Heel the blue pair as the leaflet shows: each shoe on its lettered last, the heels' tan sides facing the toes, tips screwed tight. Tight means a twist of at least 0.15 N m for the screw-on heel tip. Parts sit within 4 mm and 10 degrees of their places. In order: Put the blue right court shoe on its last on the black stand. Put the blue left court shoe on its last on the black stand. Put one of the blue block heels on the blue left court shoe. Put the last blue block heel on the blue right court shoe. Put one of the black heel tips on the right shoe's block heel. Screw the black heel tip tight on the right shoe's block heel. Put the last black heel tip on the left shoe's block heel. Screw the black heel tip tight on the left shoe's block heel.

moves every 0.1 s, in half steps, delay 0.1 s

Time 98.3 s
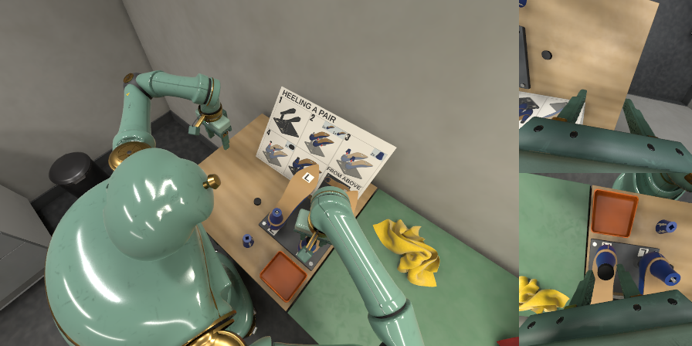C558 R535666297500600501405500530041e560630232 L463663382500600500427500568066e401628412

hold
hold
R498498498500500500500
R497498497500500500460
hold
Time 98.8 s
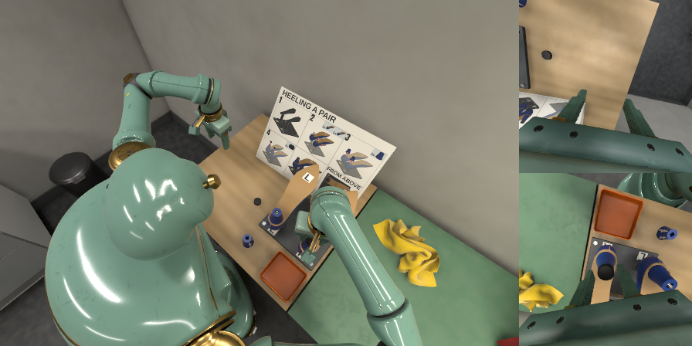C558 R534666297500600500403500526041e560631232 L463663382500600500427500568066e401628412

R498500498
hold
R498500498500508500500
R498500500500546500500
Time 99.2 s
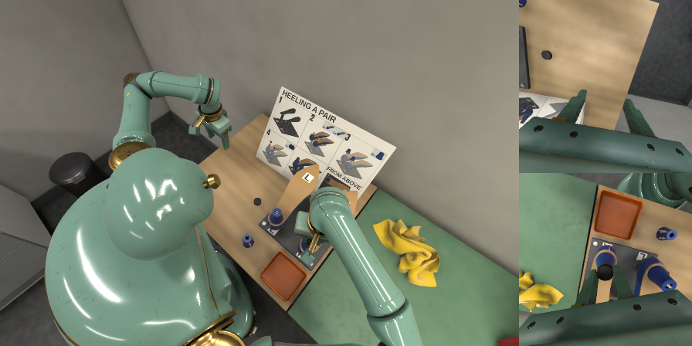C558 R534666297500600500404500526027e560631232 L463663382500600500427500568066e401628412

R498500500500588500500
R498500500502608500500
R500500500502612502500e498466489
R500500500502612502500
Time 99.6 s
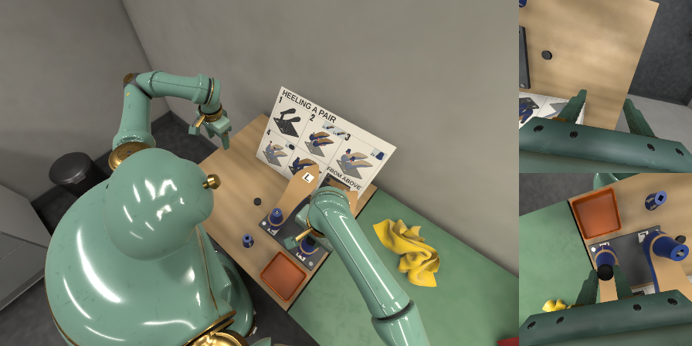C558 R534666297501600500430500571027e560624231 L463663382500600500427500568066e401628412

R498500500502612500500
R498500500502612500500
R500500500502614500500
R500500500502614500500
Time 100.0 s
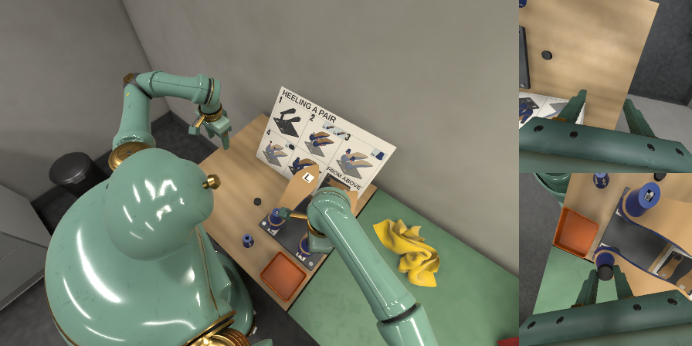C558 R534666296500600500505500600027e559616229 L463663382500600500427500568066e401628412

R500500502502612500500
R500500502502610500500
R500500502502612500500
R500500502502612500500e490468498
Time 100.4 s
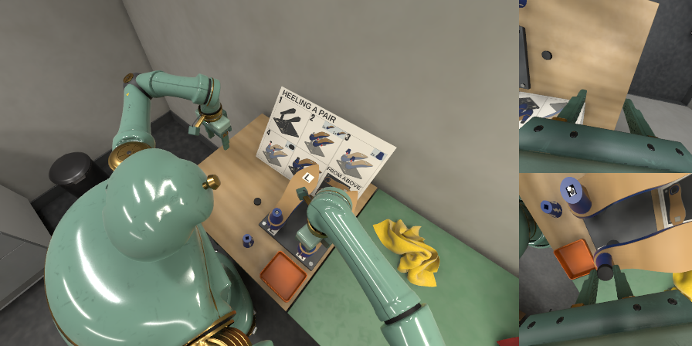C558 R534666296500600500584500555027e557608228 L463663382500600500427500568066e401628412

R500500500500612500500
R502500500500614500500
R502500500500614500500
R502500502500612500500
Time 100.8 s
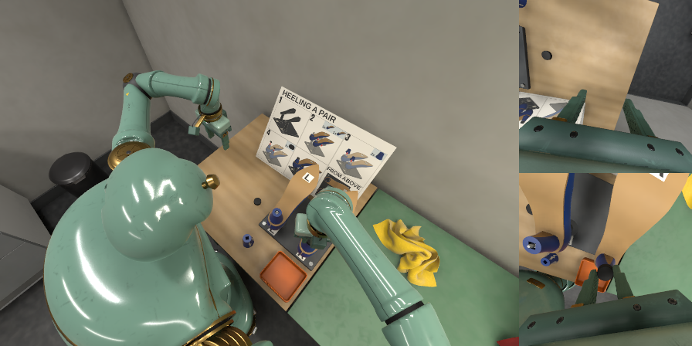C558 R534666297500600500597500475027e554600228 L463663382500600500427500568066e401628412

R502500502500612500500
R502500500502612500500
R502500500502612500500
R502500500500612500500
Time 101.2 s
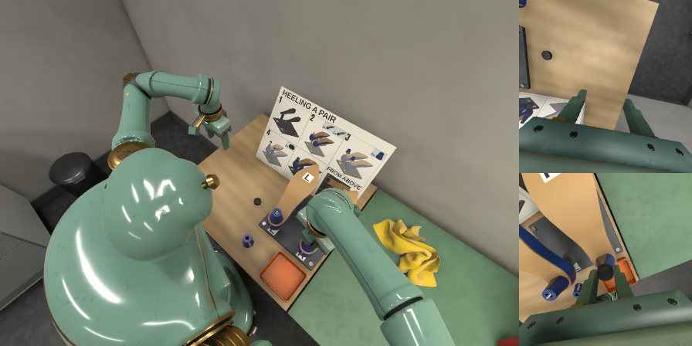C558 R534666297500600501547501412027e550591229 L463663382500600500427500568066e401628412

R502500502500610500500
R502500500500594500500
R502500500500578498500
R502500500500570498500
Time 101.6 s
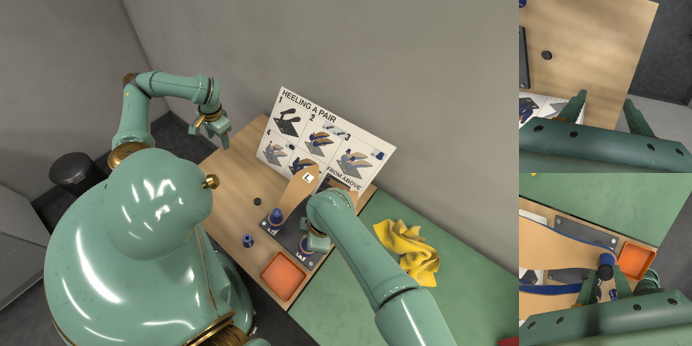C558 R534666297499600500476500403027e545583231 L463663382500600500427500568066e401628412

R500500500500564500500
R500500500500540500500
hold
hold
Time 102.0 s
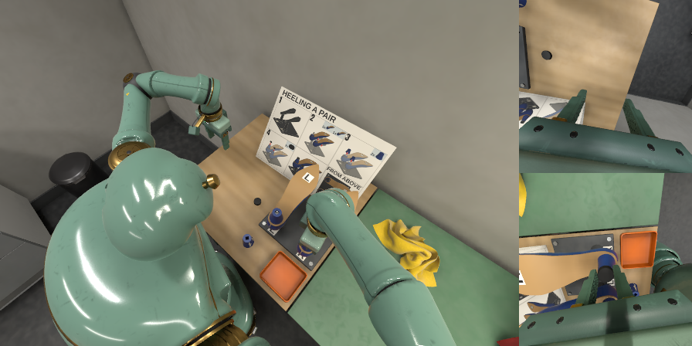C558 R534666297500600500444500417028e541578233 L463663382500600500427500568066e401628412

R502500500500498500500
R502500500500492500500
R504500501500488500500
R504500501500488500500
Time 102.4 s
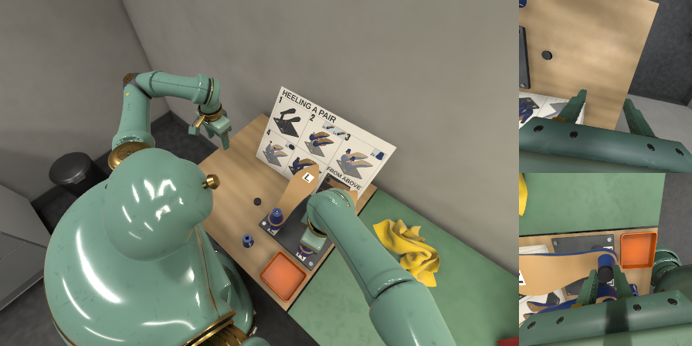C558 R534666297500600500445500417027e542578233 L463663382500600500427500568066e401628412

hold
hold
hold
R500500500500500500500
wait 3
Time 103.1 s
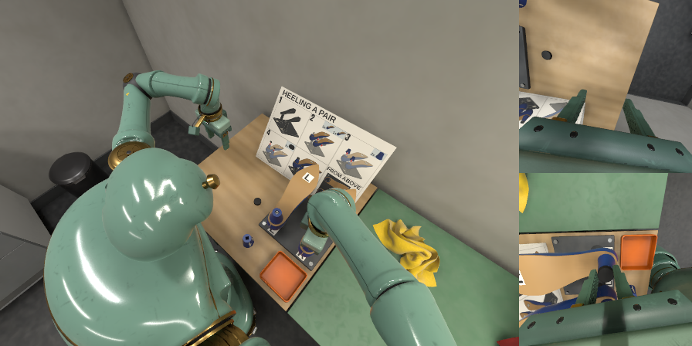C558 R535666297500600500448500415027e542579232 L463663382500600500427500568066e401628412

R500500500500500500500
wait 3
R500500500500500500522 L508506490500494500496
R500494498500498500525 L519514477500486500493
R505470497502496500500e505506478 L527522469500472500500
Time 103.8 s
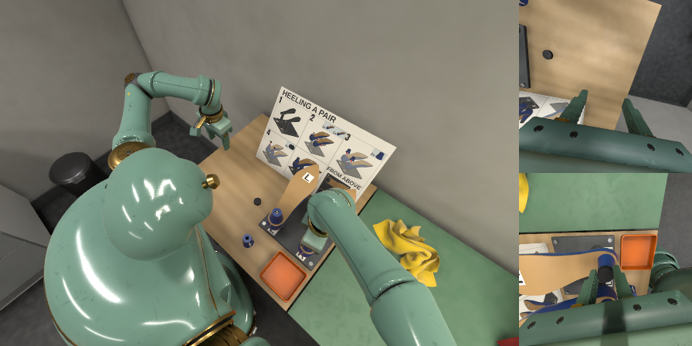C558 R535666297500600500448500414042e542579232 L465664381500600500424500565059e402628413

R512446490502498498508e502504462 L531524462500460500496
R536444465e506516436 L534528456500450498500
R562458440500500500506e512536415 L538530455498444498496
R577470424e518554408 L541530453498440500500
